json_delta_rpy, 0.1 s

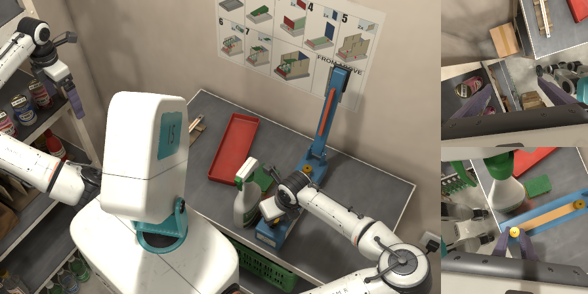R 385 -55 107, 9 23 -97, 93 -37 0, 26. L 206 589 272, 0 0 -100, 0 -100 0, 128. Camera -146 -395 1253, 43 43 -79, 67 -74 -4

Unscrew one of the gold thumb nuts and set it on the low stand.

{"right": {"position": {"x": 0.2, "y": 0.2, "z": 0.0}, "rotation": {"roll": 0.0, "pitch": -0.4, "yaw": 12.2}, "grip": 0.13}}
